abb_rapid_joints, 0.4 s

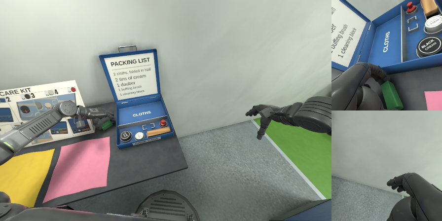R joints 116 82 -123 126 -122 56 -126, 410 -341 194, 0 0 -100, 100 0 0, 96, tips 15 -12 123, 21 106 124, 4 106 125, -13 107 122, -28 104 102. L joints 31 66 -44 85 94 -48 -42, 460 391 37, 0 0 -100, -74 67 0, 55, tips 15 -13 124, 23 -84 125, 6 -83 125, -10 -40 62, -21 -40 56. Torso joints 341. Base. Head 5 48. Camera 75 7 630, 66 6 -75, 9 -100 0
T_ROB_R: MoveAbsJ [115.6,82.2,-123.3,126.1,-122.1,56.0,-125.6], vmax, fine, tool0;
T_ROB_R: g_MoveTo 96.0;
T_ROB_R: Set_thumb [15.0,-12.0,123.1];
T_ROB_R: Set_index [21.1,105.6,124.2];
T_ROB_R: Set_middle [3.9,106.3,125.3];
T_ROB_R: Set_ring [-12.5,106.7,121.6];
T_ROB_R: Set_little [-28.1,104.4,102.2];
T_ROB_L: MoveAbsJ [31.2,65.6,-43.8,85.1,93.8,-47.7,-41.6], vmax, fine, tool0;
T_ROB_L: g_MoveTo 55.3;
T_ROB_L: Set_thumb [15.3,-13.1,124.3];
T_ROB_L: Set_index [23.2,-83.6,125.3];
T_ROB_L: Set_middle [6.0,-83.2,125.4];
T_ROB_L: Set_ring [-10.1,-40.1,61.6];
T_ROB_L: Set_little [-20.9,-39.6,55.6];
Set_torso [340.8];
Set_base [0.0,0.0,0.0];
Set_head [4.9,48.0];

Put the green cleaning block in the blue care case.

T_ROB_R: MoveAbsJ [115.5,82.2,-123.4,126.0,-122.1,55.9,-125.6], vmax, fine, tool0;
T_ROB_L: MoveAbsJ [42.1,63.2,-44.0,81.3,95.6,-61.7,-42.7], vmax, fine, tool0;
T_ROB_L: g_MoveTo 40.1;
T_ROB_L: Set_thumb [16.0,-33.2,121.5];
T_ROB_L: Set_index [22.5,-73.1,124.4];
T_ROB_L: Set_middle [5.7,-70.6,122.4];
T_ROB_L: Set_ring [-10.1,-41.1,57.9];
T_ROB_L: Set_little [-21.0,-39.9,53.0];
Set_base [-0.1,-0.2,0.0];
